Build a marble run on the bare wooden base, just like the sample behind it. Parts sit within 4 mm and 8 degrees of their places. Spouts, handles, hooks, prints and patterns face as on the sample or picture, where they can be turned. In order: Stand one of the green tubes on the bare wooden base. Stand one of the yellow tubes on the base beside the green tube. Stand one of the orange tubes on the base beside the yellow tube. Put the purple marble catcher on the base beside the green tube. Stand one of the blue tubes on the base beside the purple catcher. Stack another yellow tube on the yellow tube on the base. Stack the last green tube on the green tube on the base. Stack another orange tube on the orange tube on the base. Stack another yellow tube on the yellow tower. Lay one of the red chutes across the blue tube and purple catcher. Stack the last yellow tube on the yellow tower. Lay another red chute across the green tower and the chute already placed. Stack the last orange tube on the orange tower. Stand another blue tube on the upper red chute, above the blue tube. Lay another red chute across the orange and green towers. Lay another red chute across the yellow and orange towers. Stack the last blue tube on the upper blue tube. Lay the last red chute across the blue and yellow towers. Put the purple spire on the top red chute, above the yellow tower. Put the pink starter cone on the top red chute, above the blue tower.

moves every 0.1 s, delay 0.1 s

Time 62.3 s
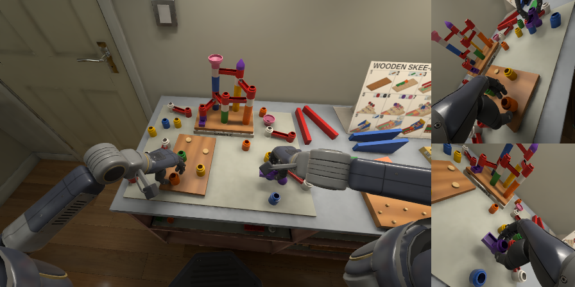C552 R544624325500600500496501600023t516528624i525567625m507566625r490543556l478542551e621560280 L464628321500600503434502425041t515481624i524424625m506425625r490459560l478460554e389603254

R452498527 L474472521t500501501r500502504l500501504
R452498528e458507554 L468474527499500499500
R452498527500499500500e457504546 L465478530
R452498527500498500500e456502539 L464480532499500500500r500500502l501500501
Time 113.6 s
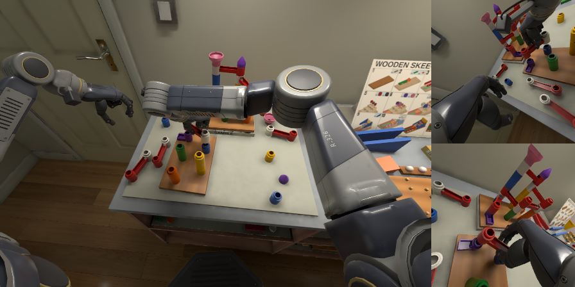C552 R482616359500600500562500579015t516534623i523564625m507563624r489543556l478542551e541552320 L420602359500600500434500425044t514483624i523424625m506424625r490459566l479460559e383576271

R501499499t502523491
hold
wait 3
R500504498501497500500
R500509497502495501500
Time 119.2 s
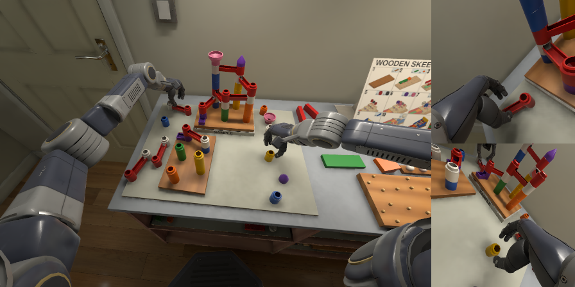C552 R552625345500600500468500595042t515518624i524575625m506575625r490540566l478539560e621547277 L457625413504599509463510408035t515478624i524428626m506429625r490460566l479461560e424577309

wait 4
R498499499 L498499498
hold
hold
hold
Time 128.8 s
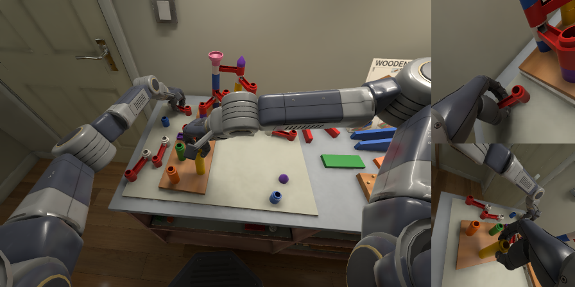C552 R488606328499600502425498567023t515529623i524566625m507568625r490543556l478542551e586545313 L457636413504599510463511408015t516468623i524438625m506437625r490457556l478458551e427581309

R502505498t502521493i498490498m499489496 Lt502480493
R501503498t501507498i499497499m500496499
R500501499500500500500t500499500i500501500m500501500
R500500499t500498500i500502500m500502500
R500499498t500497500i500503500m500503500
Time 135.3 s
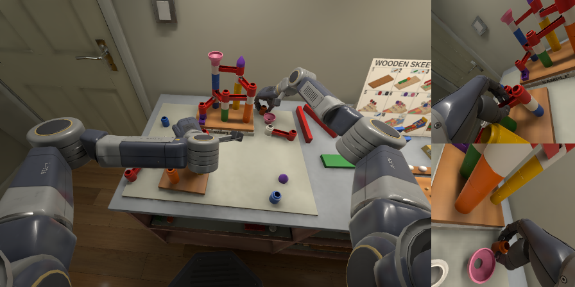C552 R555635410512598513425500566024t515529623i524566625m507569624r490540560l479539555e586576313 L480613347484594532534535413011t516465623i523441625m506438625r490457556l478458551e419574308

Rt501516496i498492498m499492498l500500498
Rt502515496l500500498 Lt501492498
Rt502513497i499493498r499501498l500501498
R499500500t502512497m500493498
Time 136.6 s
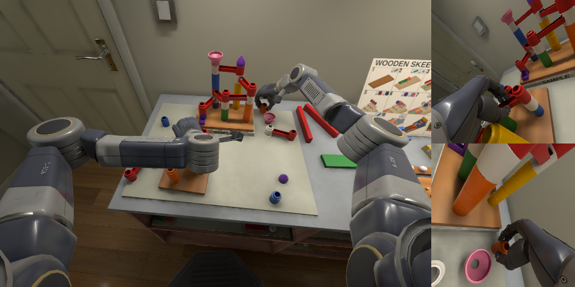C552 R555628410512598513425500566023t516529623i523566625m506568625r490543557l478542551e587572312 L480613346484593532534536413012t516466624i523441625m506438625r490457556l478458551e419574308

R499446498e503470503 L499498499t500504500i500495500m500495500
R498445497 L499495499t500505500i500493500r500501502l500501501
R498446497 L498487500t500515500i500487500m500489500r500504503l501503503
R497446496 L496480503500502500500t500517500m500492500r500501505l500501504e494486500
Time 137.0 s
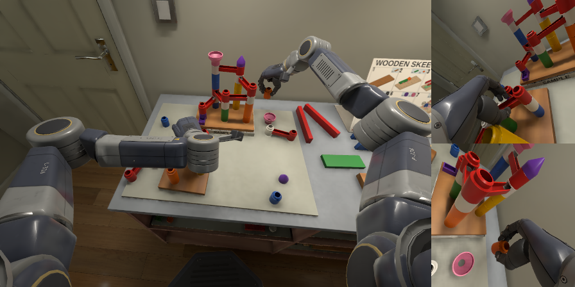C552 R555605409512598514425500566023t515529624i523566625m506568625r490543556l478542551e589560313 L480612346484594532534535413023t515471624i523434625m506433625r490458557l478459552e419573308

R495446494 L486482516498507499500t500510500m500494500r500501503l500501503
R492447491499500501500e493472501 L475489528495513498500t500502500r500499505l500499504
R487449487e495471499 L470498533493516498500t500498501l501501504
R481454482 L470505533493516498500r500499503l501501504
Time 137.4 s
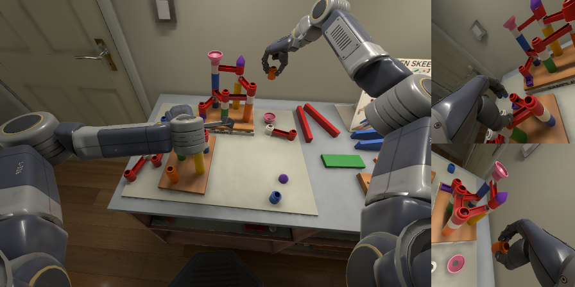C552 R553582407511599513425500566023t515529624i523566625m506568625r490543556l478542551e588547312 L473606355490595528522530407044t515484624i523425625m506425625r490459562l478460556e404567300

R474468474 L473508531493517498500r500500502
R469485467 L475509529493517498500e476500478
R466501464 L476509529494517498500r500501501e483498483
R464511463499500501500 L476509529494517499500r500501501
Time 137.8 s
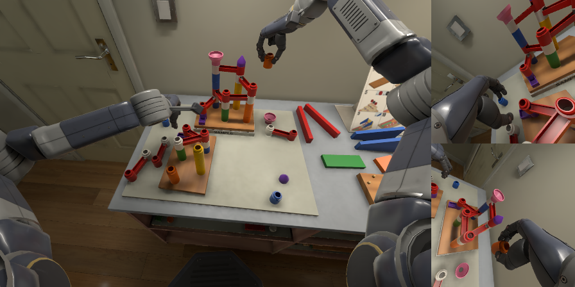C552 R541571395511599513425500566023t515529624i523566625m506568625r490543556l478542551e594543308 L462610368498598519499519402043t515482625i523425625m506425625r490459565l479461559e394567291

R463515463e509501494 L476509529493517500500
R463516464e505499496 L476511530493516500500
R463515463499500501500e502498498 L476514530494516500500
R464514463e499498500 L477517528495516501500
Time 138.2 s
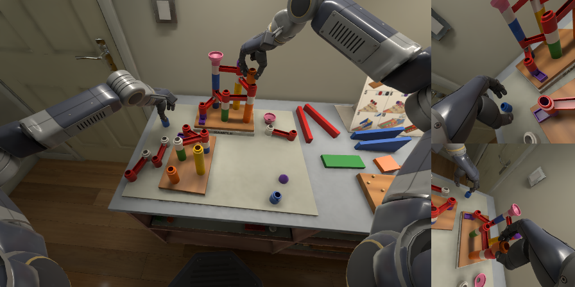C552 R525577379510599512425500566023t515529624i523566625m506568625r490543556l478542551e597543306 L452615381501600508475508404043t515482625i523425625m506425625r490460566l479461560e394567291

R464514463e496497502 L482519523496514502500
R464514463e493496504 L487520516497511502500
R464515463499500501500e490496506 L493517507498507501500
R464515463 L497512502499504501500
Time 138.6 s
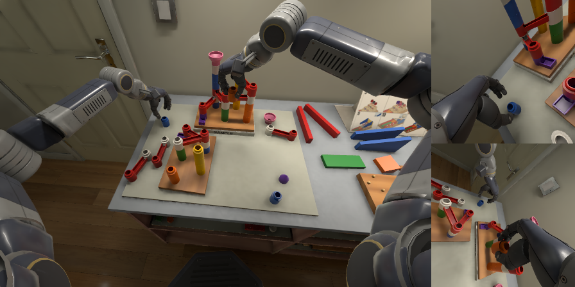C552 R510584363510599512425500566023t515529624i523566625m506568625r490543556l478542551e594540307 L444623389501600501457501410043t515482625i523425625m506425625r490460566l479461560e399572295

R464514462 L500506500
R463514463 L500502499
R464515463499500501500e475495512 L500500498500500500500
R464515463
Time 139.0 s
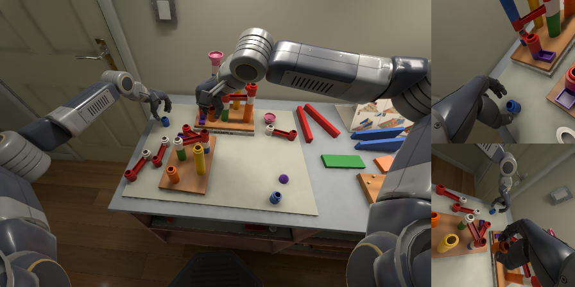C552 R494591347509599511425500566023t515529624i523566625m506568625r490543556l478542551e585538312 L444626390500600500455500411043t515482625i523425625m506425625r490460566l479461560e400573295

R464514463
R464514464 L501499499
R466515465e462501512
R468515467499500501500e462501509
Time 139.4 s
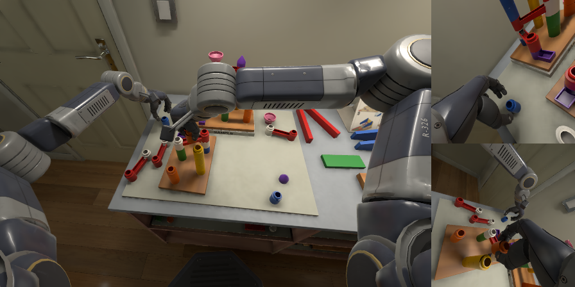C552 R478597332509599510425500566023t515529624i523566625m506568625r490543556l478542551e570538317 L444626390500600500455500411043t515482625i523425625m506425625r490460566l479461560e400573296

R473514472
R480513478
R488510486
R494507492
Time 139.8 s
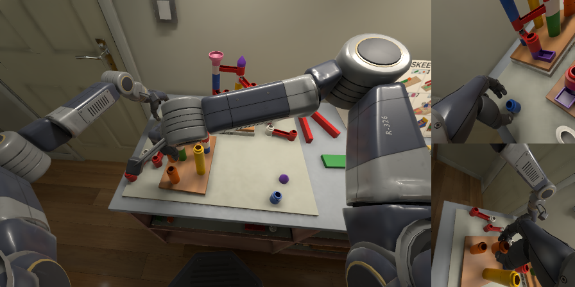C552 R467604321508599509425500566023t515529624i523565625m506568625r490543556l478542551e558540319 L444626390500600500455500411043t515482625i523425625m506425625r490460566l479461560e400573296

R498505496
hold
Rt502528490i498485495
hold
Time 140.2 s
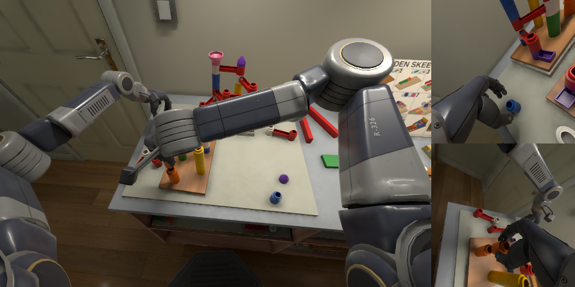C552 R466605319508599509425500566023t515529624i523565625m506568625r490543556l478542551e557541319 L444626390500600500455500411043t515482625i523425625m506425625r490460566l479461560e400573296

hold
hold
hold
hold
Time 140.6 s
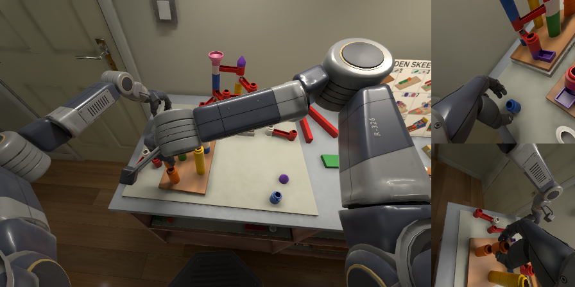C552 R466605319508599509425500566023t515529624i523565625m506568625r490543556l478542551e557541320 L444626390500600500455500411043t515482625i523425625m506425625r490460566l479461560e400573296

R502499498
L502498499
R502499499
L501499499
hold
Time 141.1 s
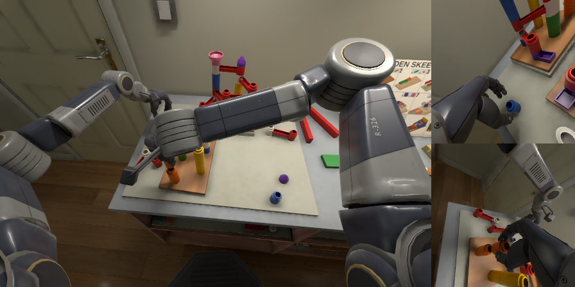C552 R466605319508599509425500566023t515529624i523565625m506568625r490543556l478542551e557541319 L444626390500600500455500411043t515482625i523425625m506425625r490460566l479461560e400573296

hold
L501499499
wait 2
R500504498 L501502499
R499509496501500501500 L501506499
R499511496 L501510499
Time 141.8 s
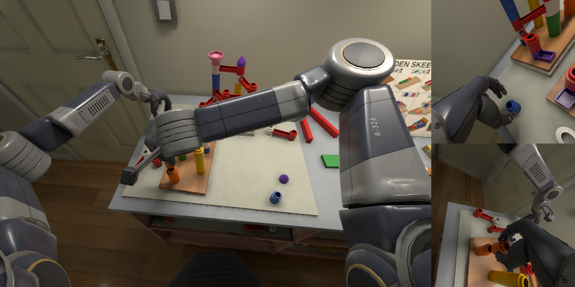C552 R466607319508599509425500566023t515529624i523565625m506568625r490543556l478542551e557542320 L444626390500600500455500411043t515482625i523425625m506425625r490460566l479461560e400573296

R500510497e498504501 L501513499
R501509498e499504501 L501513499
R501508499e499504501 L501512499t500499500
R501508499 L501509499t500493499i500503500m500502500
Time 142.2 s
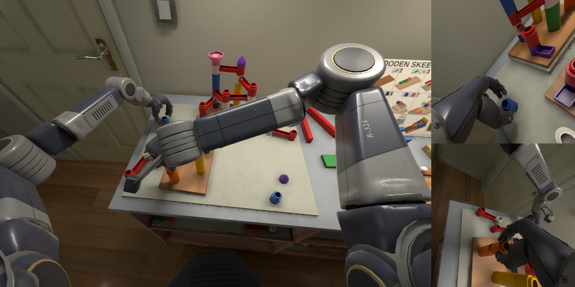C552 R466611318507599510425499566023t515529624i523565625m506568625r490543556l478542551e556544320 L444632390500600500455500411043t515482625i523425625m506425625r490460566l479461560e401577296

R502508499 L501506499t500496500m500503500
R502509498499500500500t504528489 Lt500494499
R502509499 L501500499t501485497i500508499m500508498r500500498l500499498
Lt500497500i500502500m500501500r499500500l500499500
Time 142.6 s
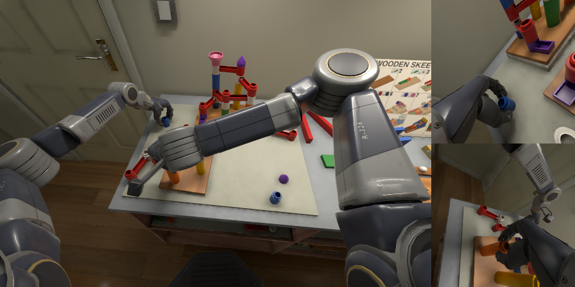C552 R466614318507599510425499566022t514529624i523565625m506568625r490543556l478542551e556546321 L444635390500600500455500411033t516476624i523428625m506428625r490460566l479461560e402578296

Lt500492498i500505499m500504499r500500499l500500499
Lt501486496i499508498m500507498r500500497l500500497
Lt502476492i499513497m500512496l501500497
Lt502476491i498513496m500512495r500500497
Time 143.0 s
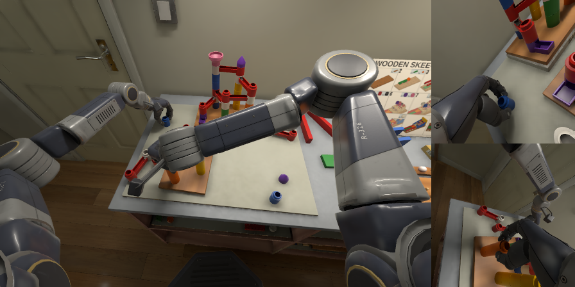C552 R465614319506599510425498566022t514529624i523565625m506568625r490543556l478542551e556546321 L444635390500600500455500411024t516470623i524431625m506431624r490460563l478461557e402578296

Lt502475490i498515496m500514495r500500497l501499498
Lt502476491i498514496m500513496l501499498
Lt502477492r500500497l500500498
Lt502479493i498512497m500511497r500499497l500500498
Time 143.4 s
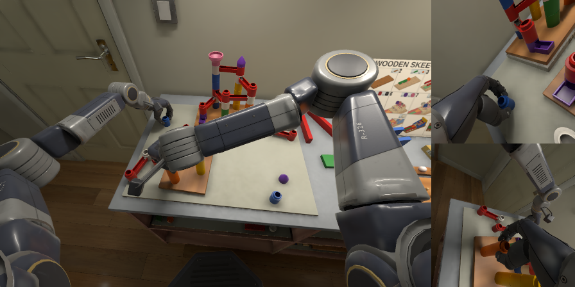C552 R465614319506599510425498566022t514529624i523565625m506568625r490543556l478542551e556546321 L444635390500600500455500411023t516470623i524432625m506432624r490460560l479460554e402578296

Lt502482494i498511498m499510497l500500498
R502505499t502515496i499492498m500493498 Lt501486496i499508499m500508498r500499498l500499498
R501502499500500500500t500499500i500499500m500499500 Lt501488497m500507498r500499498
R501500499t500499500i500502500m500501500 Lt500490497i499506498m500505498l500499499
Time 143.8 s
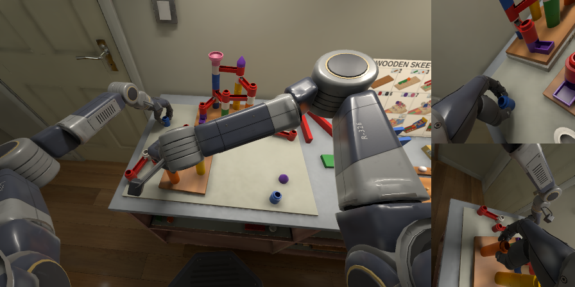C552 R465614319507599510425499566023t514529624i524565625m506568625r490543556l478542551e555546321 L444635390500600500455500411024t516471624i524432626m506432625r490459557l478459552e402578296

R501500499t500498500i500503500m500503500 Lt500491498i499505499m500504499r499499499
R501499499t500498500i500504500m500504500 Lt501492498i499504499m500503499r499498499
R501497499t501491500i500508500m500508500r500499502l500499501 Lt501490498i499505499m500504499
R501491499m500506500r500497503l501498505 Lt501489497r500499500
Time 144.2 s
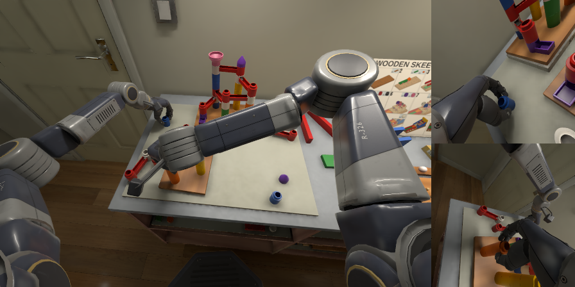C552 R466614318507599510425499566030t514525624i524569625m506572625r490543556l478542551e556546321 L444635390500600500455500411025t516472624i524432625m506432625r490457556l478459551e402578296

R501481499t501494500m500502500r500498506l500499503e502488497
R502469499501501500500t500502500i500498500m500495500r500499504l501498503e505482496
R504457500500502500500l501498503e508477494
R512455505500504500500r500500502e516479493
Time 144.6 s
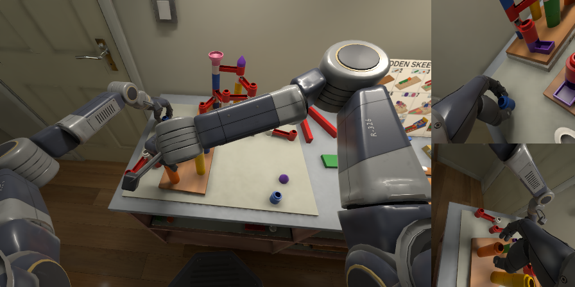C552 R466603318507599510425498566039t515520624i524573625m506574625r490540561l479540555e558538319 L444634390500600500455500411024t516471624i524432625m506432625r490457556l478458551e402577295

R525461512500507500500r500500502l500500502e527496496
R537477518499510501500r500500502l500500502
R544495523498513501500r500500502
R547508524499514501500r500500502
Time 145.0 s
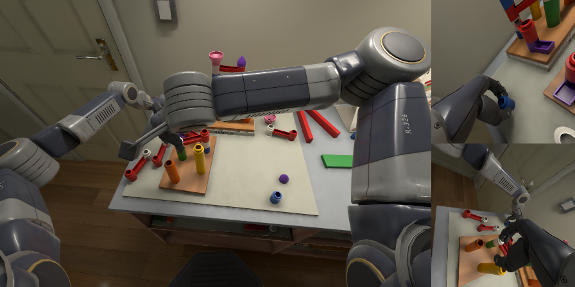C552 R478590325506599508434498575035t515522624i524572625m506572625r490540564l479539558e572537316 L444634390500600500455500411024t516471624i524432625m506432625r490457556l478458551e402578296

R546514523499514501500r500500502e539508489
R545516523499514501500l500501501e536507487 L501493498t502481494i499510497m500509497
R546517524499515501500e533509486 L501482498t503473490i498514496m500513495
R546517523500516501500e531509485 L507470493
